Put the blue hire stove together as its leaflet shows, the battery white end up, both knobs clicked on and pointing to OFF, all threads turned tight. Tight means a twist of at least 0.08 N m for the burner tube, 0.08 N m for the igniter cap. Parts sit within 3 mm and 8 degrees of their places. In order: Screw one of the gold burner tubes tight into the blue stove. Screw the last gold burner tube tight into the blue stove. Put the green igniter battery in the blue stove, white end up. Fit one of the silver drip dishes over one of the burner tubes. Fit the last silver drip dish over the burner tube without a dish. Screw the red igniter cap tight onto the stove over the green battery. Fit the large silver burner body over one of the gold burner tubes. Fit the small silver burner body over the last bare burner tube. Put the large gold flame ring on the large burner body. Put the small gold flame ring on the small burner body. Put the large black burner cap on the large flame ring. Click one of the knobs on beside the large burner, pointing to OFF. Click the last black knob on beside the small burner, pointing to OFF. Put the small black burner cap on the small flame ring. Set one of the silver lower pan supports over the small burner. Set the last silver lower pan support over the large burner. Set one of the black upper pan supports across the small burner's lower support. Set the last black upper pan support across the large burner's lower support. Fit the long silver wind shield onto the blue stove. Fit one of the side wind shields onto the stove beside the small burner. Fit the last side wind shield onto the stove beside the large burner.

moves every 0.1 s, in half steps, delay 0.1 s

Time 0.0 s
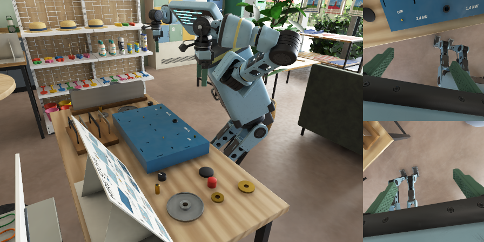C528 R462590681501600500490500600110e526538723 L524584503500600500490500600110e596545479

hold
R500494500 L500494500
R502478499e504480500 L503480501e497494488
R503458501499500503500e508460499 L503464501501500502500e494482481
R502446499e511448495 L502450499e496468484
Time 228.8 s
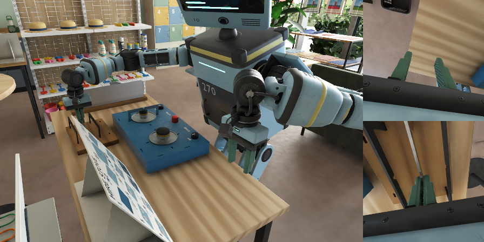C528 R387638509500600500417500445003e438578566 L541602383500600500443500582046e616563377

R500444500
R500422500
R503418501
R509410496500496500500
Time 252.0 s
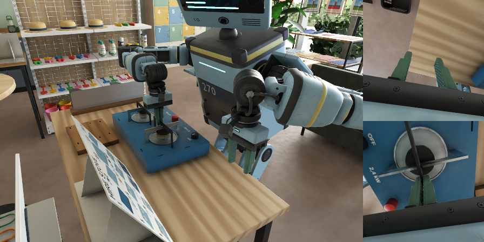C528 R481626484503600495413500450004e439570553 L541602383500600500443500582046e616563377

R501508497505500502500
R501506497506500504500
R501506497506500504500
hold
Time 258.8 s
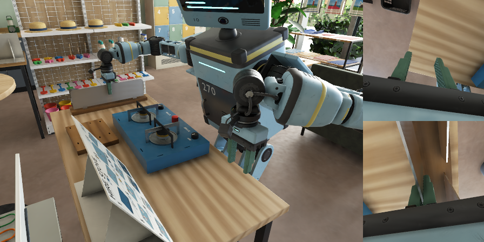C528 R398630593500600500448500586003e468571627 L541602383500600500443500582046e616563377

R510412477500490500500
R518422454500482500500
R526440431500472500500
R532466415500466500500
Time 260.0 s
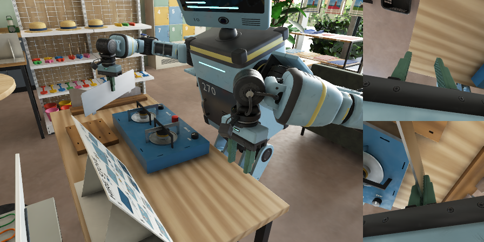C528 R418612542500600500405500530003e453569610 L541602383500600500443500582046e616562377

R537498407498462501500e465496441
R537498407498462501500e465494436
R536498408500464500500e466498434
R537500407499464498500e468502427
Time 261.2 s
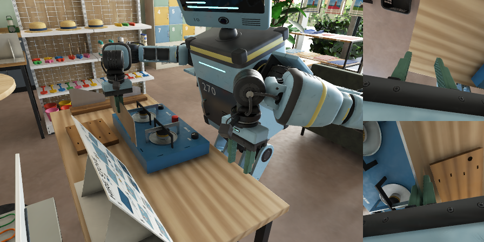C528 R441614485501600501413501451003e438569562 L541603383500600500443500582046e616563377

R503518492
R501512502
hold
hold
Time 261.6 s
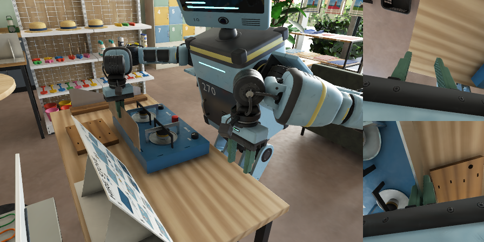C528 R441617484500600500413500450003e438571561 L541602383500600500443500582046e616563377

hold
R509502505
R516506508
R522508511502498499500
R522508511
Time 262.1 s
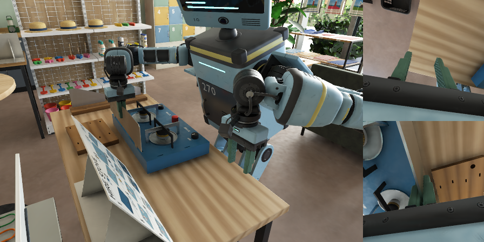C528 R443618485500600500413500450003e438572563 L541602383500600500443500582046e616563377

R516508508
R509508505
R503508503
R503508501
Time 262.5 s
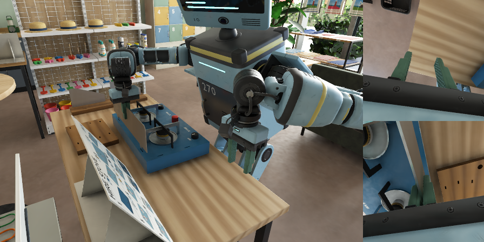C528 R446621487501600500414501450003e438573564 L541602383500600500443500582046e616563377

R500510500
R500510500
R500506500
hold
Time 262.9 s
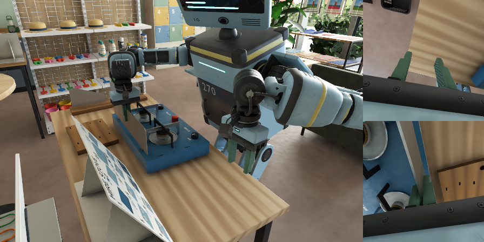C528 R446623487501600500413501450003e438574564 L541602383500600500443500582046e616563377

hold
R500504500
R500510500
R500512500
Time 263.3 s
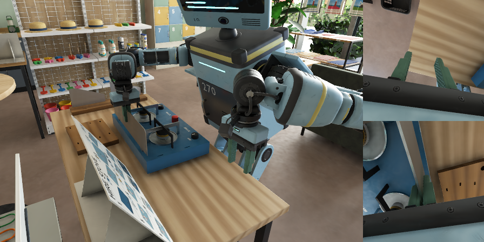C528 R446624487501600500413501450003e438575564 L541602383500600500443500582046e616563377

R500510500
hold
hold
hold
R500500500500500500526
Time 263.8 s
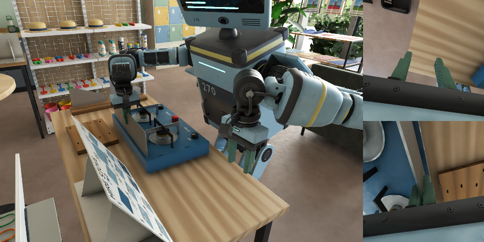C528 R446626487501600500413501450003e438576564 L541602383500600500443500582046e616563377

hold
hold
hold
R500496500
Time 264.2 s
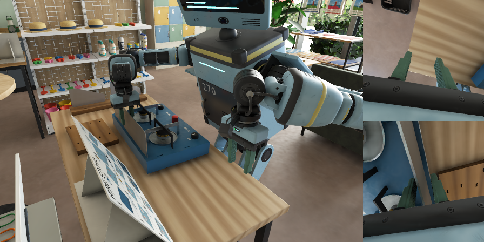C528 R446626487501600500413501450029e438576564 L541602383500600500443500582046e616563377

R500474500
R500448500
R502426504e499458498
R501416508500502500500e500452504
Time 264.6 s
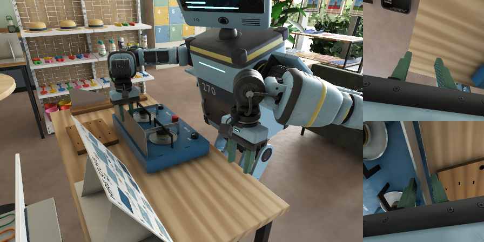C528 R446618487501600500413501450029e438571564 L541602383500600500443500582046e616563377

R495416526500508500500
R493426546500516500500
R490444569500522500500
R487466590502528499500
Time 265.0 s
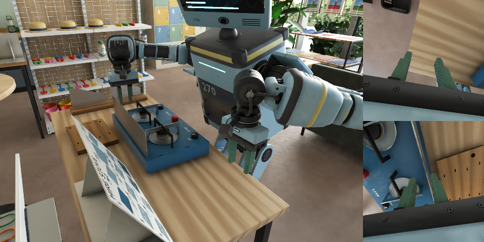C528 R445601494500600500410500457029e439563572 L541603383500600500443500582046e616563377

R485486601502532499500
R484496604500534500503
R485500606500534500500e534502605
R485500606501534497500e541500600
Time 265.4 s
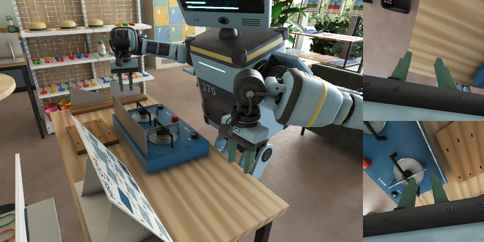C528 R442598517500600500402500481032e445564595 L541602383500600500443500582046e616563377

R484500604502534499500
R484502604502534499500
R485500601500532500500
R485500606500534500500
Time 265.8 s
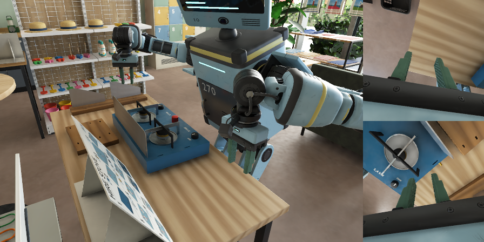C528 R439598539501600500400501507032e456565615 L541602383500600500443500582046e616563377

R483500606502534499500
R484500604502534499500
R484500604500534500500
R485500606501532502503
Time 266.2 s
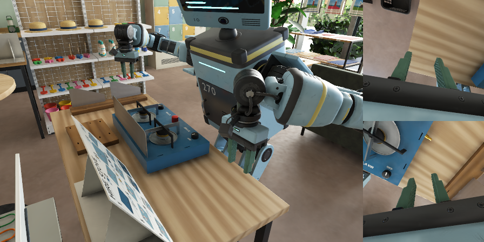C528 R436598563501600500405501533032e472567630 L541602383500600500443500582046e616563377

R485500606503532501500
R485500606502534499500
R484500604500534500500e556512531
R484500604500534500500e549512523
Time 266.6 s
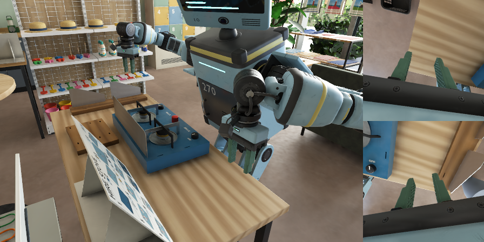C528 R432598586501600500417501556035e486569638 L541602383500600500443500582046e616563377

R484500604500534500500e548504521
R485504606502534499500e544486517
R485512601503532501500e543476515
R485528595503530501500
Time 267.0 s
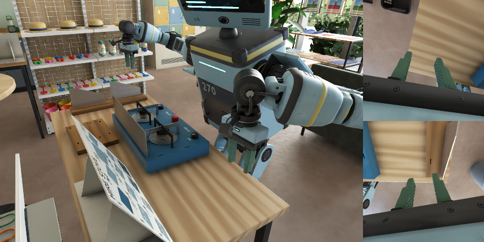C528 R429599609501600500434501575035e496567642 L541603383500600500443500582046e616563377

R486552577501524502500
R492578553501518502500
R497574529
R499554509
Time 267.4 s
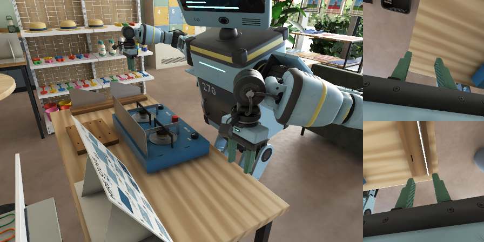C528 R427612624500600500447500585035e502566643 L541602383500600500443500582046e616562377

R500528500500500500500
hold
hold
R491518493500502500500
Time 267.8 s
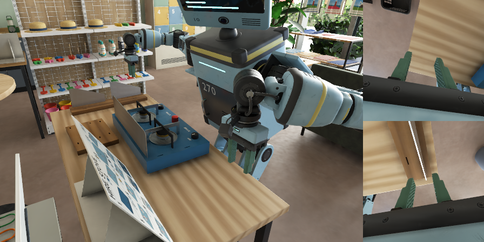C528 R427617624500600500448500585035e502566644 L541602383500600500443500582046e616562377

R483538485
R489550489
R497554497
R500556500
